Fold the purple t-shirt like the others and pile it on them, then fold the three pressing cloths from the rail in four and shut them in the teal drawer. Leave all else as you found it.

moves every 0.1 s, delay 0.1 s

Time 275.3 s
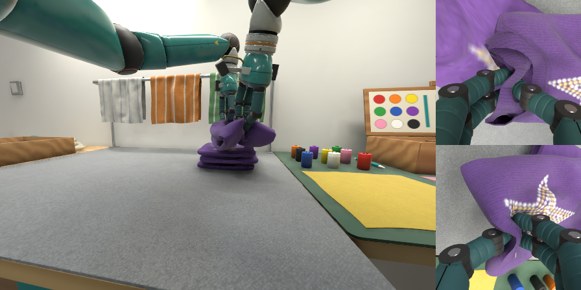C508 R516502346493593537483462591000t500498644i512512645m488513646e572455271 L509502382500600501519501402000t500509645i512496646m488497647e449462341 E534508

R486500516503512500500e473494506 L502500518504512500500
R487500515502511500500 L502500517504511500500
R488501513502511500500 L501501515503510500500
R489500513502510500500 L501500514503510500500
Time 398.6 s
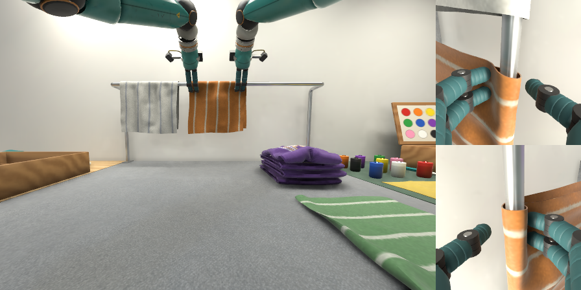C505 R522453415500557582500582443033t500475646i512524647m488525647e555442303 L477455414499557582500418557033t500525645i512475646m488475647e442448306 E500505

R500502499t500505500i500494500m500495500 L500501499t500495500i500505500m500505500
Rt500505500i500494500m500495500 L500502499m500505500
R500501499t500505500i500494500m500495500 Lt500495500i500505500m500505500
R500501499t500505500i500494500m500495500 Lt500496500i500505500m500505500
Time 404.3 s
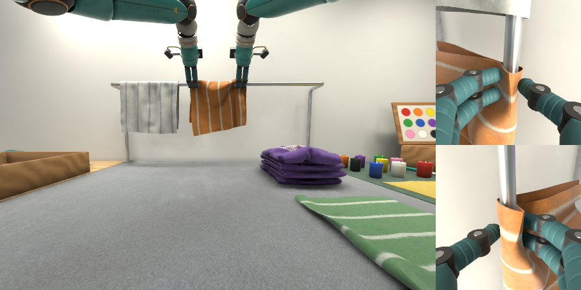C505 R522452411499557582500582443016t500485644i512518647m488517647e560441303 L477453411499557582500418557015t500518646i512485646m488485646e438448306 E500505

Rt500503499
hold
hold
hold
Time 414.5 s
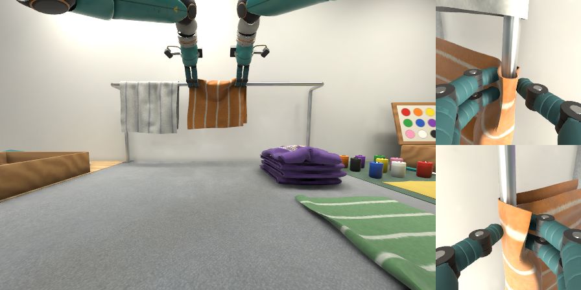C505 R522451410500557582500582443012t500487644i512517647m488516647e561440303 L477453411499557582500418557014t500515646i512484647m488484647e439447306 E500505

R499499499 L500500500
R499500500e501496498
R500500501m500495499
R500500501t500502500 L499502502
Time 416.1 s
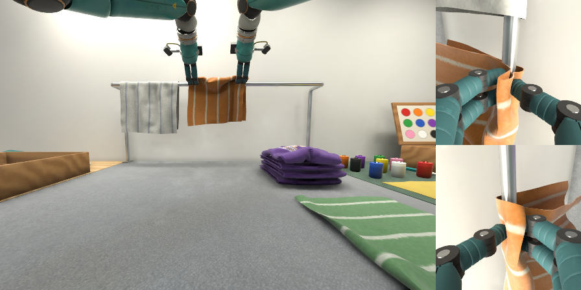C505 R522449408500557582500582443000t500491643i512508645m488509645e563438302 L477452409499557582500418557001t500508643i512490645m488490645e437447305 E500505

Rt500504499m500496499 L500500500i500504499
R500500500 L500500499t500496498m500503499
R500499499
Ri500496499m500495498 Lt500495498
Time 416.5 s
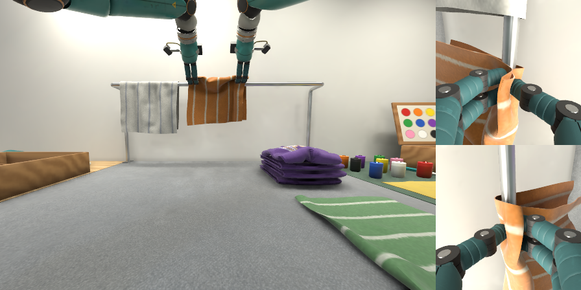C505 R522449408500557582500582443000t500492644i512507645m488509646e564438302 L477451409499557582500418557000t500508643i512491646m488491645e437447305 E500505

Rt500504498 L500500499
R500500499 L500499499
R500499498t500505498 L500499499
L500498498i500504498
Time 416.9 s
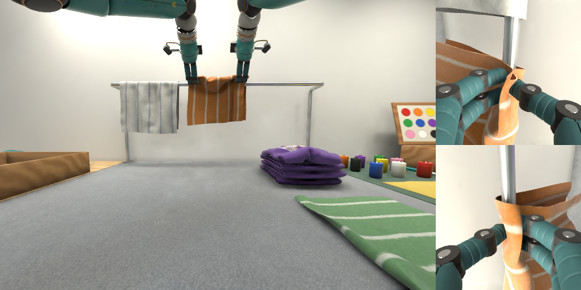C505 R522449407500557582500582443000t500492644i512507645m488509646e564437301 L477451408499557582500418557000t500507643i512491646m488491645e437447305 E500505

R501498498 L500497496
R500498497 L500496495
R500497496 L500496495i500504499
R500498497 L500497495
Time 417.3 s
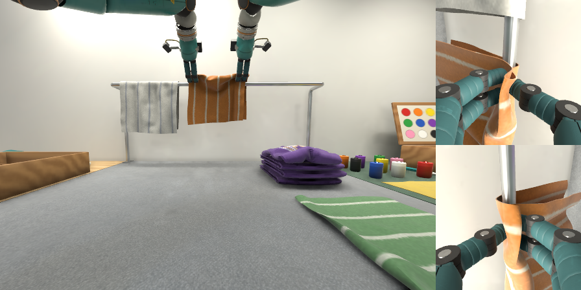C505 R522448406500557582500582443000t500492644i512507645m488509646e565437301 L477450407499557582500418557000t500507643i512491645m488490645e435446305 E500505

R500499498 L500498497
hold
Lm500504499
hold
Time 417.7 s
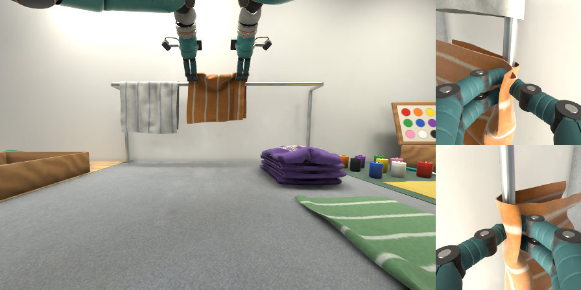C505 R522448406500557582500582443000t500492644i512507645m488509646e566437301 L477449406499557582500418557000t500507643i512491646m488490645e435446305 E500505

hold
hold
hold
hold
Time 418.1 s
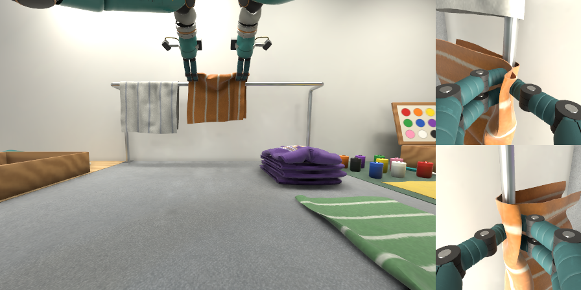C505 R522448406500557582500582443000t500492644i512507645m488509646e566437301 L477449406499557582500418557000t500508644i512491646m488491645e435446305 E500505

hold
hold
hold
hold
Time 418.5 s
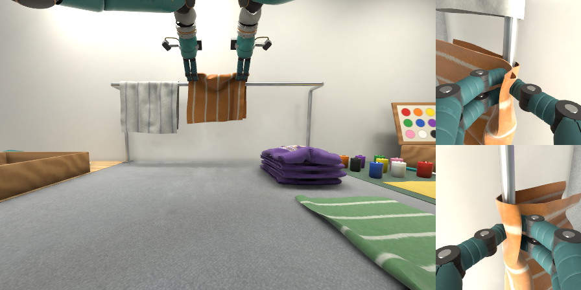C505 R522448406500557582500582443000t500492644i512507645m488509646e566437301 L477449406499557582500418557000t500508644i512491646m488491645e435446305 E500505

hold
hold
hold
hold
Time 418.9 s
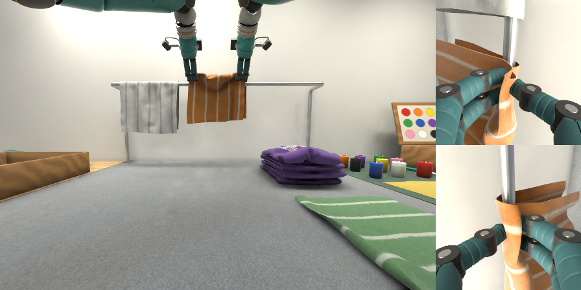C505 R522448406500557582500582443000t500492644i512507645m488509646e566437301 L477449406499557582500418557000t500508644i512491646m488491645e435446305 E500505

hold
hold
hold
hold
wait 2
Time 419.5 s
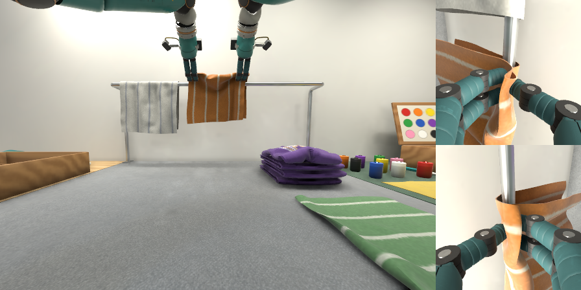C505 R522448406500557582500582443000t500492644i512507645m488509646e566437301 L477449406499557582500418557000t500508644i512491646m488491645e435446305 E500505

hold
hold
R500494496501500500500 L500494495
R500489492t500509496i500493497m500491497 L500489491501500500500t500491496i500507497m500507498
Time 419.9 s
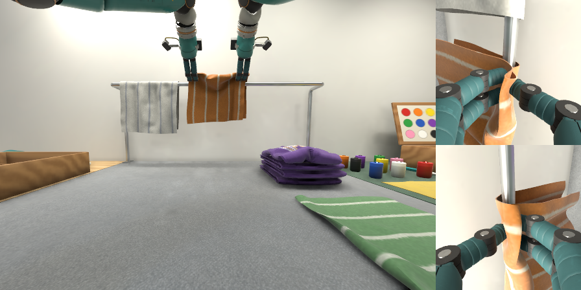C505 R522447405500557582500582443000t500492644i512507645m488509646e566436300 L477448405499557582500418557000t500508644i512491646m488491645e434446304 E500505

R501486490501500500500t500511495i500491496m500489496 L499486489502500500500t500488495i500509496m500509497
R501486489502500500500t500512495 L499486488502500500500i500510496
R500485488i500491496m500489495 L500485487t500488494m500509496
R500485487502500500500t500512494 L500485486501500500500t500488494i500510496
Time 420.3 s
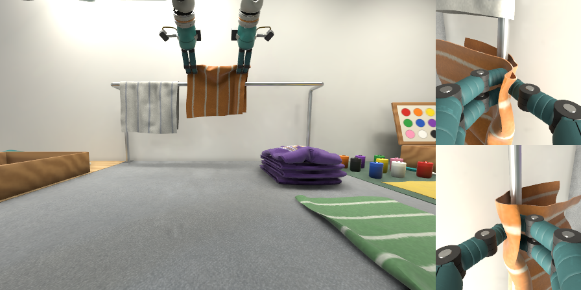C505 R522441400499555584500584445000t500492644i512506645m488509646e570433299 L477442400499555583499417555000t500506644i512492645m488491645e431443303 E500505

R501484485m500488495 L500484484502500500500m500510496
R500483483501500500500t500512494 L500483483502500500500
R500481482501500500500 L500481482
R500480481 L500479480i500510496
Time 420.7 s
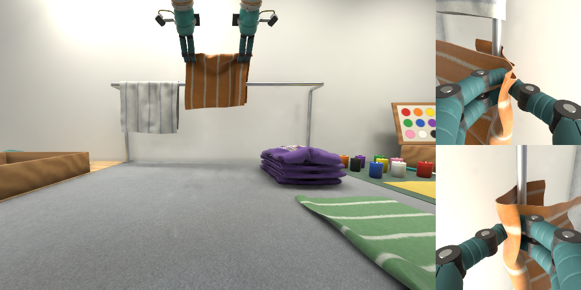C505 R522433393499553585500585447000t500492644i512506645m488509646e573429296 L477435393499553585500415553000t500506644i512492645m488492645e427440301 E500505

R501478479e507486489 L500478478
R501480477e508486488 L500479477
R501483475 L500483476
R501488475 L499488476
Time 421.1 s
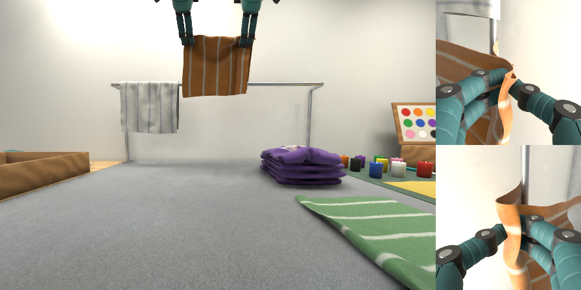C505 R523424383499553585500585447000t500492644i512506645m488509646e577424291 L477426383499553585500415553000t500506644i512492645m488492645e425435299 E500505

R500494476498500500500 L500493476498500500500
R500498476496500500500 L501498476496500500500
R500500477495500500500 L500500476496500500500
R500501477495500500500 L500501477495500500500
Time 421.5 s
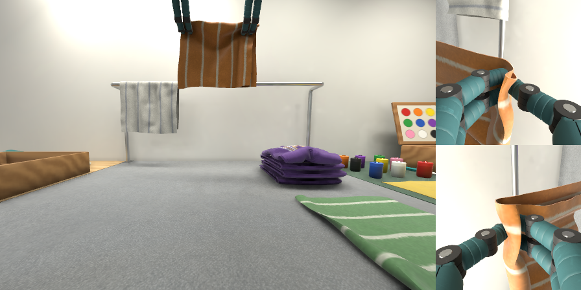C505 R523423373499556583500583444000t500492644i512506645m488509646e581421288 L477424372499556583500417556000t500506644i512492645m488492645e422433297 E500505

R500501478496500500500e506501499 L500501478495500500500
R501502479496500500500e506502499 L501502479496500500500
R501503480496500500500 L500503480496500500500
R500503481496500500500 L500504481496500500500
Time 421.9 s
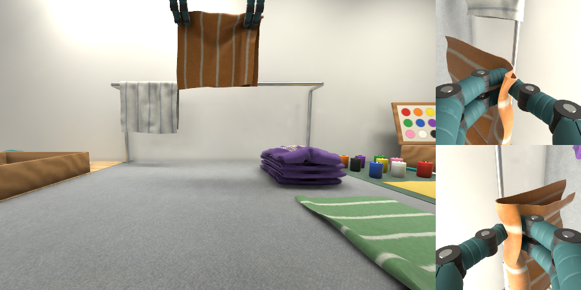C505 R523424363499561579500579439000t500492644i512506645m488509646e583421287 L477425363499561579500421561000t500506644i512492645m488492645e420432296 E500505

R500503482497500500500 L500503482497500500500
R500504484497500499500 L500504484497500500500
R500502490 L500503490
R500501497499500500500
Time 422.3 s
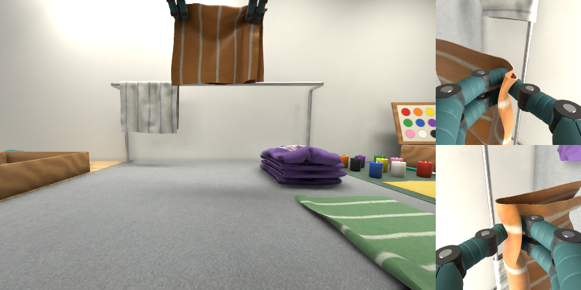C505 R523425357500564577501577436000t500492644i512506645m488509646e585421286 L477426356500564577500423564000t500506644i512492645m488492645e418432295 E500505

hold
hold
hold
hold
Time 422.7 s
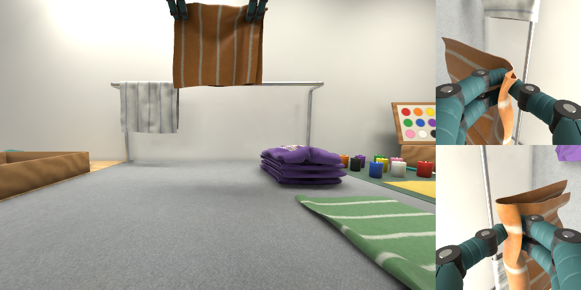C505 R523425357499564577501577436000t500492644i512506645m488509646e585421286 L477427356500564576500424564000t500506644i512492645m488492645e418432295 E500505

hold
hold
hold
hold
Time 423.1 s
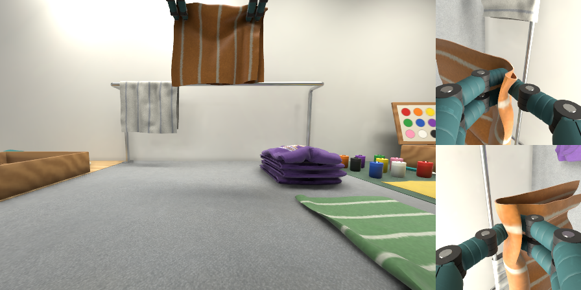C505 R523425357499564577501577436000t500492644i512506645m488509646e585421286 L477426356500564576500424564000t500506644i512492645m488492645e418432295 E500505

hold
hold
hold
hold
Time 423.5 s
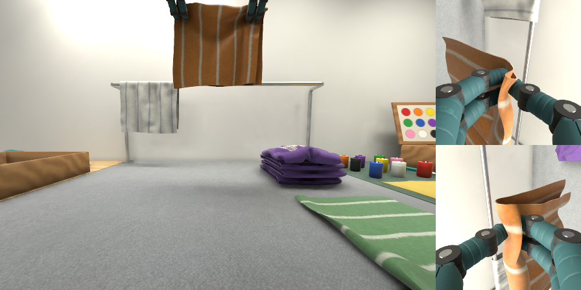C505 R523425357499564577501577436000t500492644i512506645m488509646e585421286 L477426356500564576500424564000t500506644i512492645m488492645e418432295 E500505

hold
hold
hold
hold
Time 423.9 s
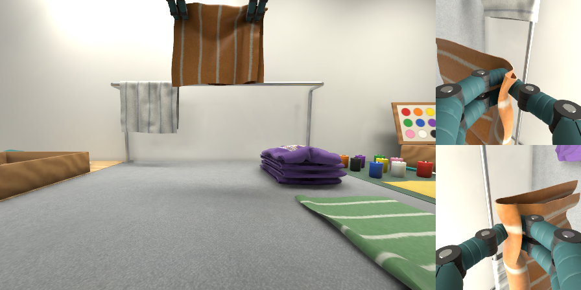C505 R523425357499564577501577436000t500492644i512506645m488509646e585421286 L477426356500564576500424564000t500506644i512492645m488492645e418432295 E500505

hold
hold
hold
hold
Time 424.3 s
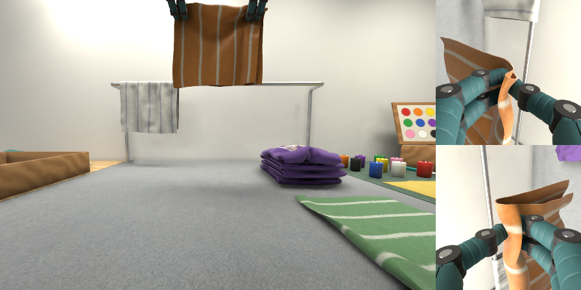C505 R523425357499564577501577436000t500492644i512506645m488509646e585421286 L477426356500564576500424564000t500506644i512492645m488492645e418432295 E500505

hold
hold
hold
hold
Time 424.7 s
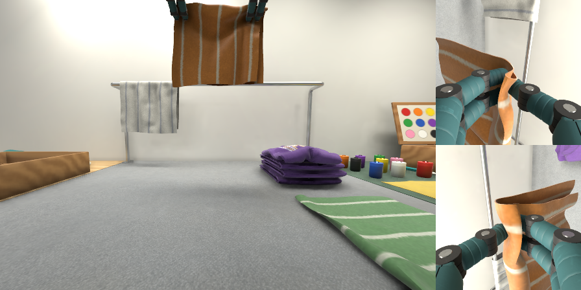C505 R523425357499564577501577436000t500492644i512506645m488509646e585421286 L477426356500564576500424564000t500506644i512492645m488492645e418432295 E500505

B498502496
B494507489
B489513481
B485519473
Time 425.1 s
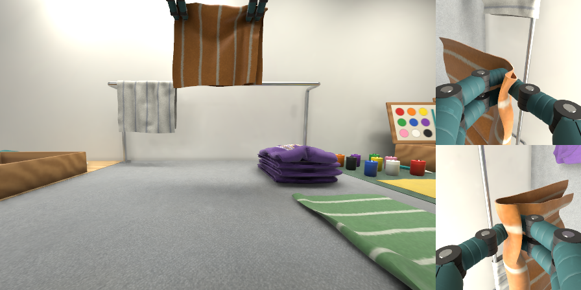C505 R523425357499564577501577436000t500492644i512506645m488509646e585421286 L477427356499565576500424565000t500506644i512492645m488492645e418432295 E500505

R498499498 B482525465
B479529459
B476532454
B474535451
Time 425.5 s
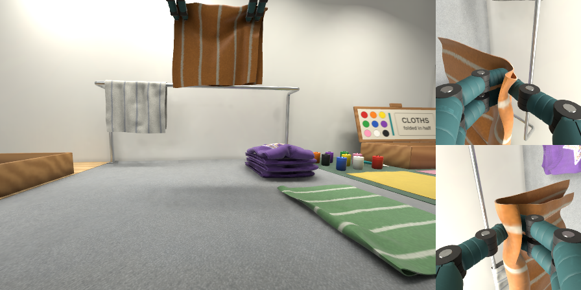C505 R523425357499564577501577436000t500492644i512506645m488509646e585421286 L477427356499565576500424565000t500506644i512492645m488492645e418432295 E500505

B474537449
B474537448
B474536449
B475534452
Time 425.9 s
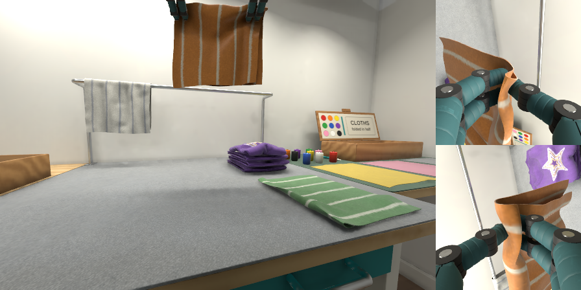C505 R523425357499564577501577436000t500492644i512506645m488509646e585421286 L477426356499564576500424564000t500506644i512492645m488492645e419432295 E500505

B477531456
B480527461
B484522468
B487517475
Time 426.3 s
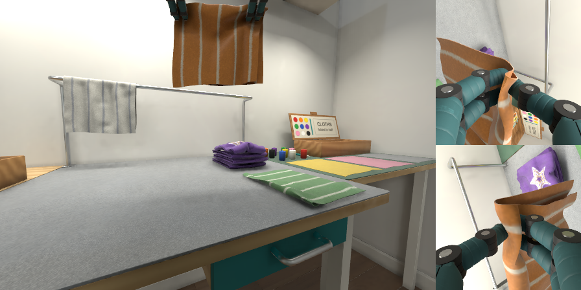C505 R523425357499564577501577436000t500492644i512506645m488509646e586421286 L477426356500564577499423564000t500506644i512492645m488492645e419432295 E500505

Ri500491496 B491512483
B496505492
hold
hold
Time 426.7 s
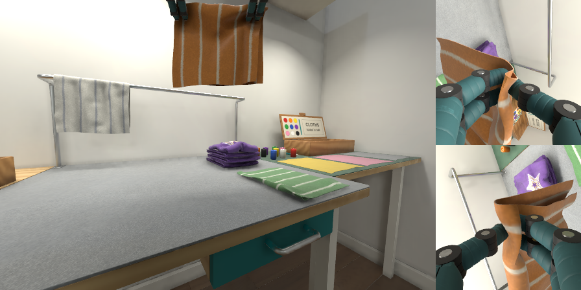C505 R523425357499564577501577436000t500492644i512506645m488509646e585421286 L477426356500564577500423564000t500506644i512492645m488492645e419432295 E500505

L501500501
hold
hold
hold
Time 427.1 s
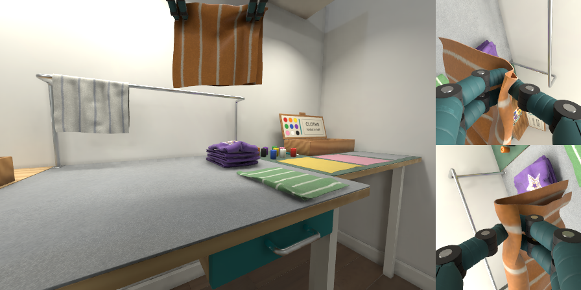C505 R523425357499564577501577436000t500492644i512506645m488509646e585421286 L477426356500564577500423564000t500506644i512492645m488492645e419432295 E500505

hold
hold
hold
hold
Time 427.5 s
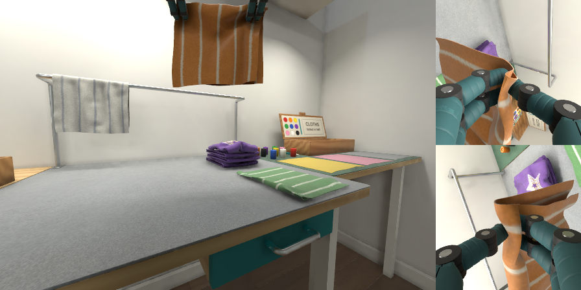C505 R523425357499564577501577436000t500492644i512506645m488509646e585421286 L477426356500564577500423564000t500506644i512492645m488492645e419432295 E500505

hold
hold
hold
hold
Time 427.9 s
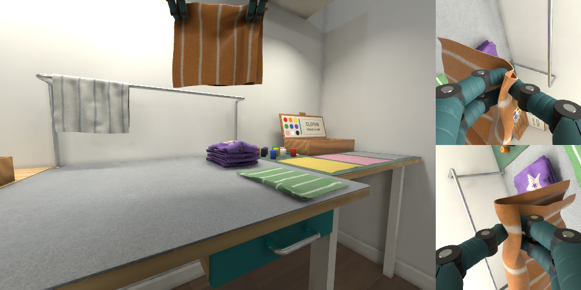C505 R523425357499564577501577436000t500492644i512506645m488509646e585421286 L477426356500564576500424564000t500506644i512492645m488492645e419432295 E500505

hold
hold
R502505497499503500500 L502505502499503500500
R504510494498506500500 L504511504498506500500
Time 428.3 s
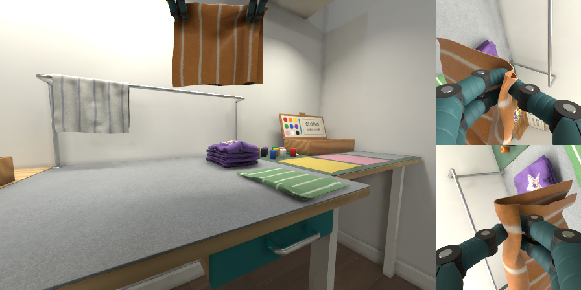C505 R523426356501565576500576435000t500492644i512506645m488509646e585421286 L477427357501565576501424565000t500506644i512492645m488492645e418432295 E500505

R505513493497508500500 L505513505497508500500
R505514492496508500500 L506513505497508500500
R505514491496509501500 L507514506497509501500
R505515491497509501500 L507515506497509501500
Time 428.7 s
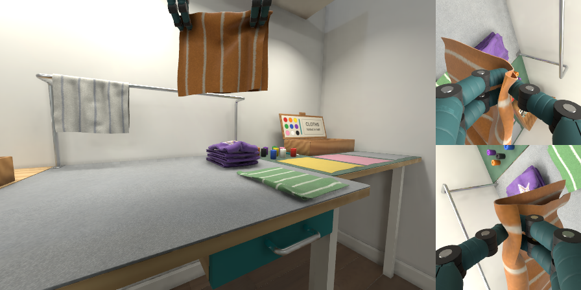C505 R526432353509568572491573432000t500492644i512506645m488509646e585421286 L480433359509568572509427568000t500506644i512492645m488492645e417436297 E500505

R505516491496510500500 L508516506497510500500
R506517491496511500500 L509517506496510500500
R505518490496511501500 L509518507496511501500
R505519489496512501500 L511519508496512501500
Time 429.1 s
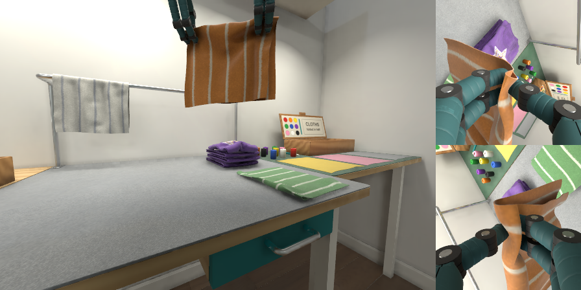C505 R528440348519572566480569431000t500492644i512506645m488509646e584422287 L484441361519572566520431569000t500506644i512493645m488492645e416441299 E500505

R505520489496512501500 L512520508496513502500
R505521488495513502500e497501502 L512521508496513502500
R505521489495513502500 L513521507496513502500
R504521488496513502500 L514523507496513502500
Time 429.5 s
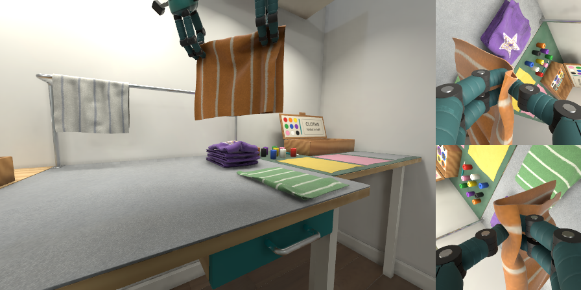C505 R530448343529577557465564432000t500492644i512506645m488509646e583423289 L489450364529577557536436568000t500506644i512493645m488492645e418446301 E500505

R503523489496514502500 L515523508496513502500
R503522490495514503500e496500501 L516522508496513503500
R503522490496513503500e497496498 L516521507497514503500
R503521489496513503500e498499500 L516522506497513503500
